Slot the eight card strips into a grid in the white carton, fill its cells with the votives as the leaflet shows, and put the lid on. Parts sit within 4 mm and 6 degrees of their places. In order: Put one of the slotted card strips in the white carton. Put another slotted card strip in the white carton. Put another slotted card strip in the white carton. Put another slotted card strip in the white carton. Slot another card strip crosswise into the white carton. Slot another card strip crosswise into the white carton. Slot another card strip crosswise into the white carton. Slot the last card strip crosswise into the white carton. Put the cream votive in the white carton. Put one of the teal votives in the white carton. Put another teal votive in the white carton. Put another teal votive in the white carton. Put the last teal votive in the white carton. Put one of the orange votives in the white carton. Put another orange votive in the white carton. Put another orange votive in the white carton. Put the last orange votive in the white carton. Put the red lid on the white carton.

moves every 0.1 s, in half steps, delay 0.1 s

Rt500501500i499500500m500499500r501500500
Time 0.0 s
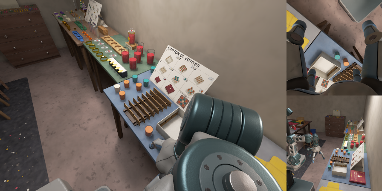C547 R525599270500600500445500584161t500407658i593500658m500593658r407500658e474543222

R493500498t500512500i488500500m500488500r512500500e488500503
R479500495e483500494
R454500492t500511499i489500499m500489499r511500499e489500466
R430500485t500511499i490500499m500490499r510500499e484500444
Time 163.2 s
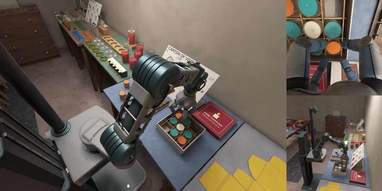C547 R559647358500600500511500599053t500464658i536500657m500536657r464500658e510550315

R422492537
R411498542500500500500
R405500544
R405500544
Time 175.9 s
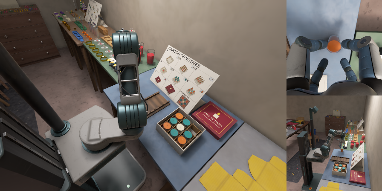C547 R474645432500600500511500599053t500465658i536500658m500536658r464500657e486556365

hold
R500502500t500495500i504500500m500504500r496500501
R503512501
R504524500r496500500
R504536500
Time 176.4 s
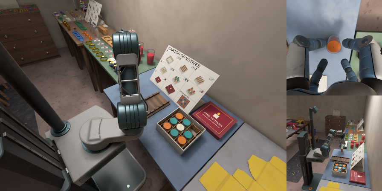C547 R474647432500600500511500599060t500460658i539500658m500539658r461500658e486556365

R503542501
R500538500
R500528500
R500514500
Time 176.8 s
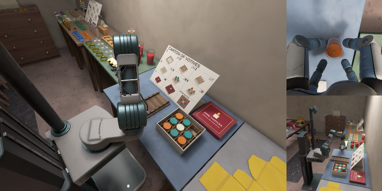C547 R474655432500600500511500599062t500460658i540500658m500540658r459500657e486558367

R500504500
hold
hold
Rt500513500i487500500m500487500r512500500
hold
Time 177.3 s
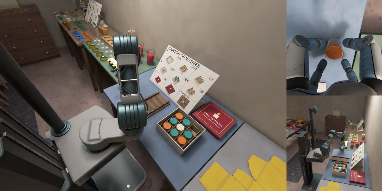C547 R474656432500600500511500599061t500460658i540500658m500540658r460500657e485559368

Rt500506500i494500500m500494500r511500500
Rt500501499i498500499m500498499
Rt500506498i491500497m500492497r505500498
Rt500511496i485500494m500486494r510500495
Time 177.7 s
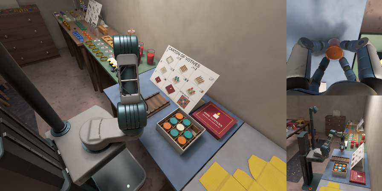C547 R474656432500600500511500599044t500469658i532500658m500531658r470500658e485559368

R500492500t500512495i483500493m500483493r514500493
R500480500t500513495i482500492m500482492r516500493
R500458500t500513495i480500492m500480492r517500493e502492484
R500434500e503490481
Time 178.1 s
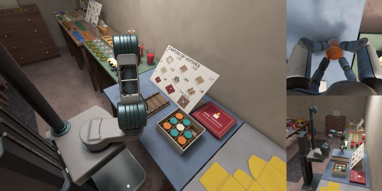C547 R474653432500600500511500599040t500471657i530500657m500530657r471500657e486558367

R503422497
R508422493
R524440478
R545464461
